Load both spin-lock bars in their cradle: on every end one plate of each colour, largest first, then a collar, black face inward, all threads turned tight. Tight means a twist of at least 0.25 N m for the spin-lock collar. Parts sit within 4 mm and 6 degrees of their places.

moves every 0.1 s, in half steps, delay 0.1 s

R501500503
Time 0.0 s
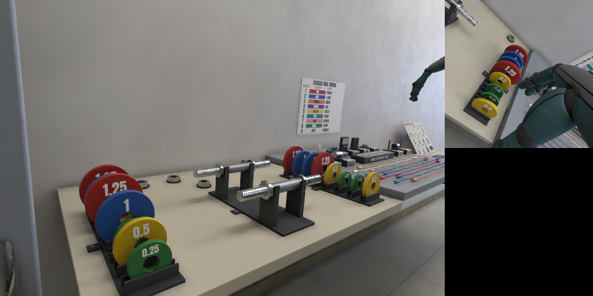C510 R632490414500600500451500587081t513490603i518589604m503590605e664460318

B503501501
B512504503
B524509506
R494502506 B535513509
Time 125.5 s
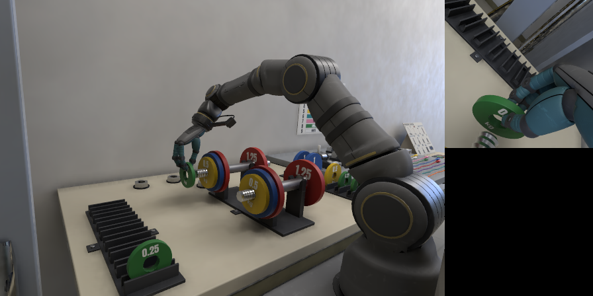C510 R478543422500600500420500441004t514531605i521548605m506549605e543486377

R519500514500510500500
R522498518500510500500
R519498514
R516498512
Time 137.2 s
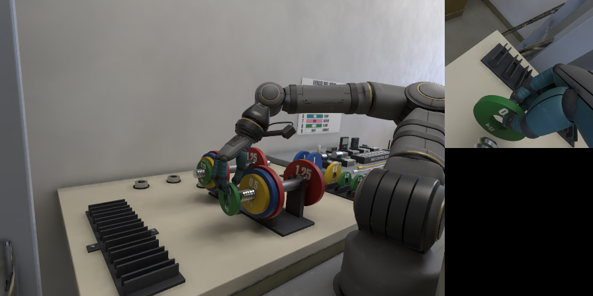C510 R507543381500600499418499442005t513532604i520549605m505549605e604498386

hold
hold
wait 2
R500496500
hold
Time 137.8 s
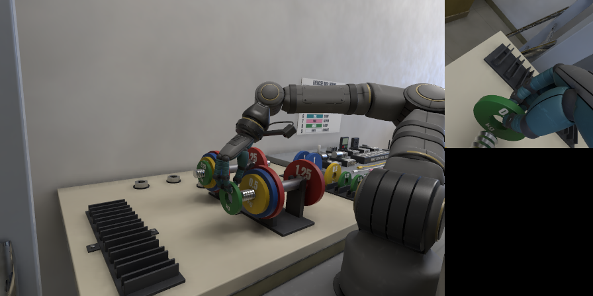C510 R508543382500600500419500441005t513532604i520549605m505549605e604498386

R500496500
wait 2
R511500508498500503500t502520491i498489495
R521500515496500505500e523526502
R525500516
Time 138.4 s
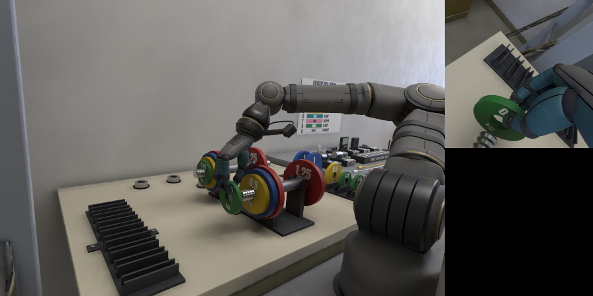C510 R509543382499600500419499441004t512532604i520549605m505549605e606500386

R519498514
R515498511
R513498512
R515498513
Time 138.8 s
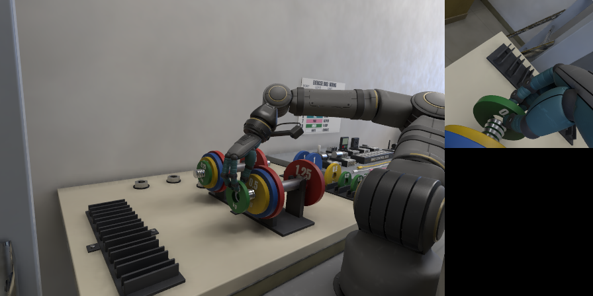C510 R512543384498600499419497441004t512532604i520548605m505549605e609502386

R518498513
R513498509
hold
hold
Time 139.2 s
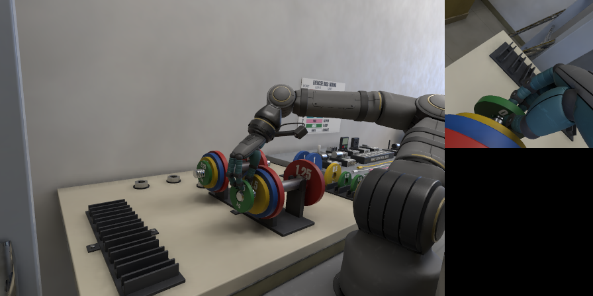C510 R515543386498600499419497441005t512531604i520548605m505549605e611503385

hold
R502498501t501511497i499495499m500495498
Rt500501500i500499500m500499500
Rt500499500i500501500m500501500
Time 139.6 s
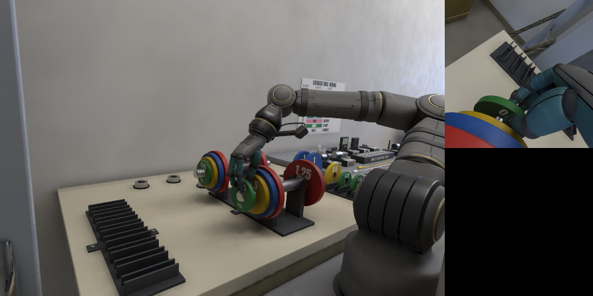C510 R515543386498600499419497441006t512531605i520549605m506550605e611503385

Rt500498499i500501499m500501499
Rt500498499i500502499m500502499
R500500503t500497500i500502500m500502500
Rt500495500i500502500m500502500
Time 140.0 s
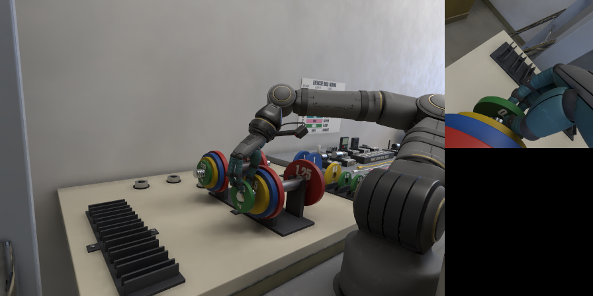C510 R515543386498600499419498441009t512531604i520552605m506552605e611503385

hold
R499488502t500494501
R497464500498502499500t500493501i500499500m500499500
R492454497502516494500t500489501i500502500m500502500
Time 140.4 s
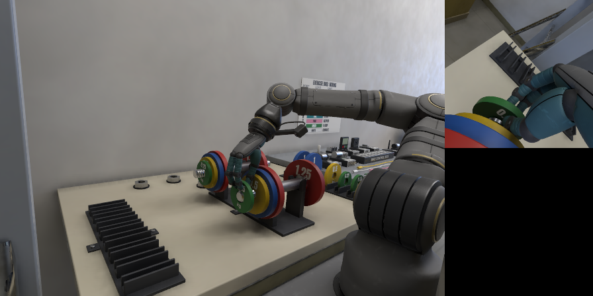C510 R515542386498600499419498441012t512529604i520553605m506553605e610503385

R484466488511542485500
R475486484518562476500t500495500i500505500m500505500
R470500481520572472500t500499500e461406418
R471508482518576471500t500499500i500505500m500505500e448412415
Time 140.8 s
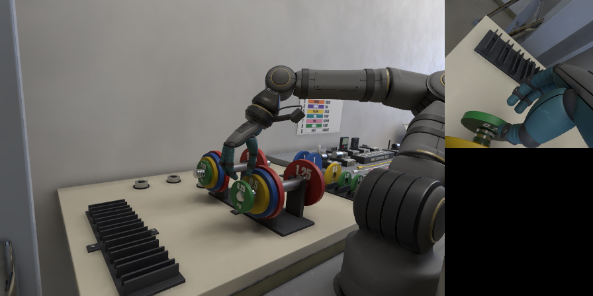C510 R512536385509599505407510465024t512520604i520556605m506556605e608493378

R476514485520576472500e438422416
R481518492521576471500e428432418
R488522496521576471500
R494524501521576471500t500499500i500501500
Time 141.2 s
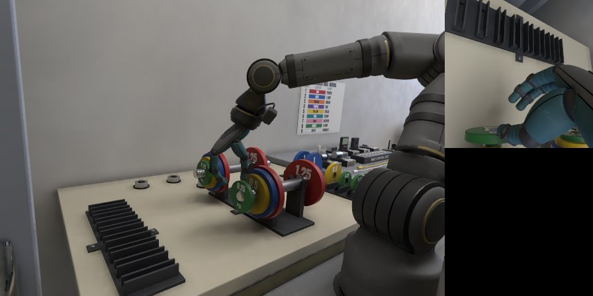C510 R509539382531595508405530514028t512519604i520560605m506560605e597478362

R496526505521576471500
R501530508518566476500
R506536509513548482500
R515532513507528490500
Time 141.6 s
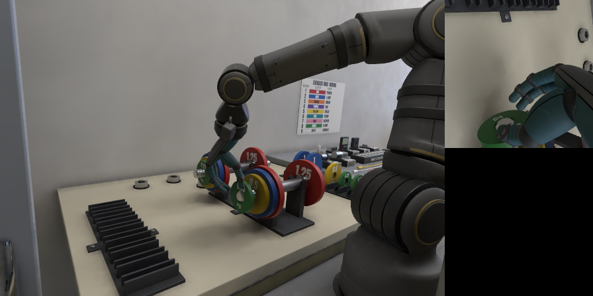C510 R509544382549587501428540556029t512519604i520560605m506560605e581471352

R524522518
R530510524
R533504526
R528502523
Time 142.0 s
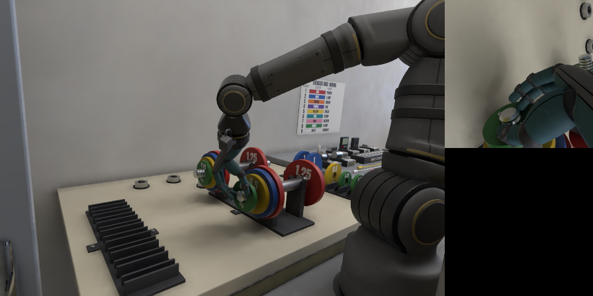C510 R513548385552586499434541563029t513518604i520560605m506560605e578470350

hold
hold
hold
R492480494t499499500
R477460491500502503500
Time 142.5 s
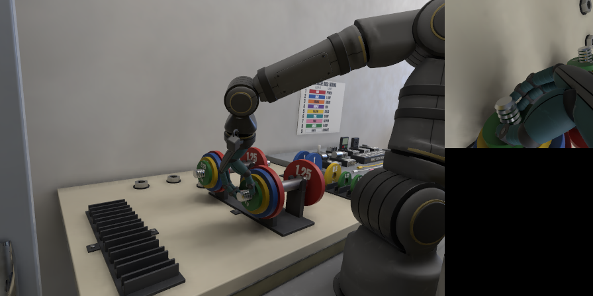C510 R516548388551586499434541563029t514519604i520561605m506560605e581471351

R460440508501506513500i499498500e496500505
R447432533504512525500
R440430565506518539500
R438432586508522547500
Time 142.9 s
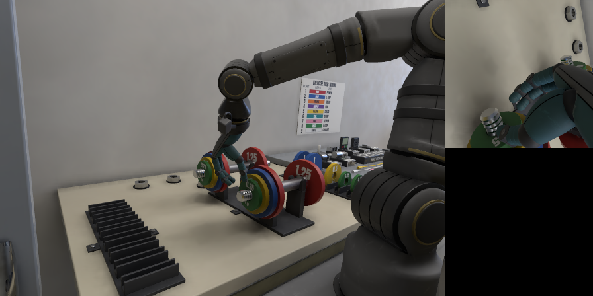C510 R508537390543590498433533567029t513518604i520560605m506560605e580471351

R438434596510524551500i500501500
R441438595508524550500
R449446581507520545500
R460458565506516536500
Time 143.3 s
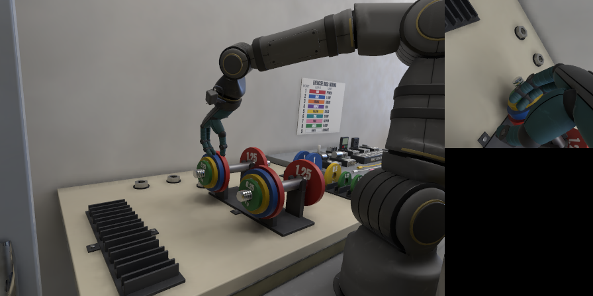C510 R497527404517599498436513576030t513518604i520560605m506560605e577470351

R476476540
R490490520503504510500
hold
hold
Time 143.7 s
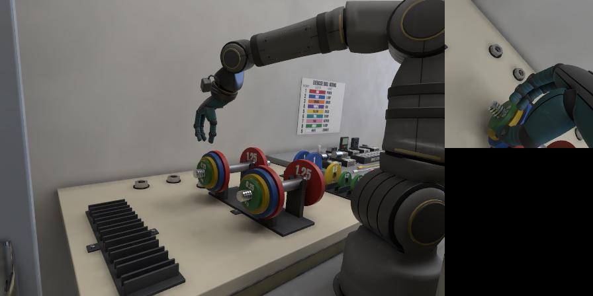C510 R491522413501600499441501581030t513518604i520561605m506560605e574470350

hold
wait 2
R500502500
hold
hold
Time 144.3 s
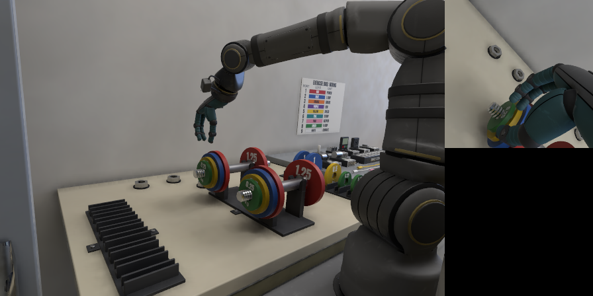C510 R491522413500600500441500581030t513518604i520561605m506560605e574470350

hold
B500499500
B499491500
B498476500
B497461500
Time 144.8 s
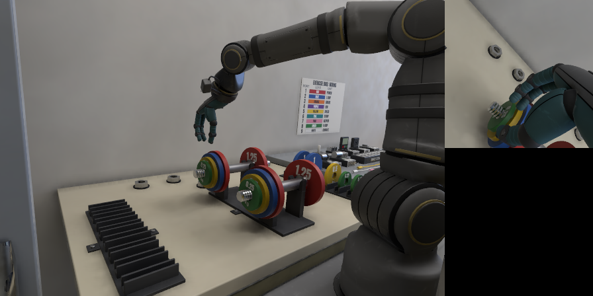C510 R492522413501600500441500581030t513518604i520561605m506560605e575470351

B496451500
B496449500
B496454500
B497466500
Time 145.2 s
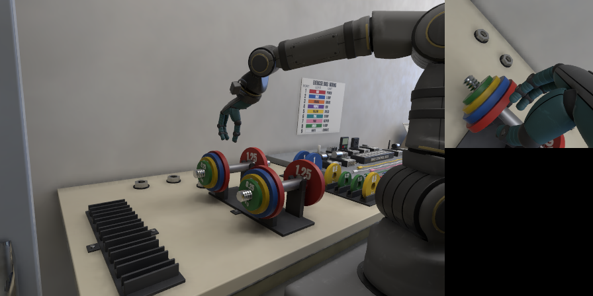C510 R509522424500600500441500581030t513518604i520561605m506560605e592470361

B498482500
hold
hold
hold
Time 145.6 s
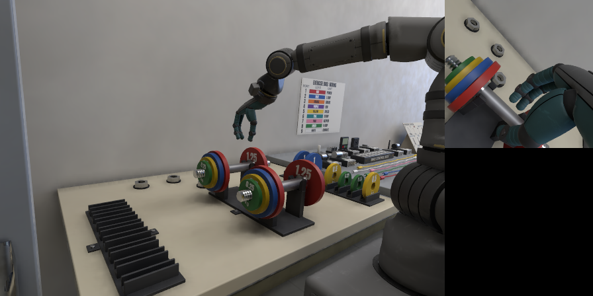C510 R517522428500600500441500581030t513518604i520561605m506560605e599470366

hold
hold
hold
R520504524499500494500
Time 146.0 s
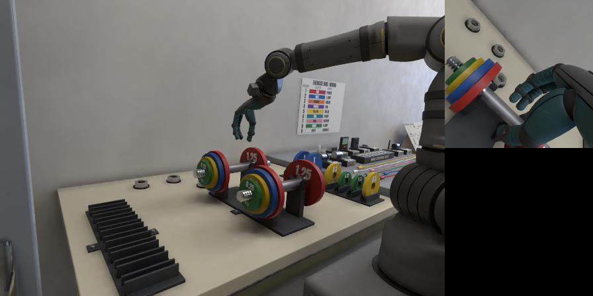C510 R517522428500600500441500581030t513518604i520561605m506560605e599470366

R541510549498500489500t500505500i500498500m500498500
R568516584497500483500t500502500
R583520604497500480500t500503500i500499500
R596524616497500480500t501509498i500496499m499495499
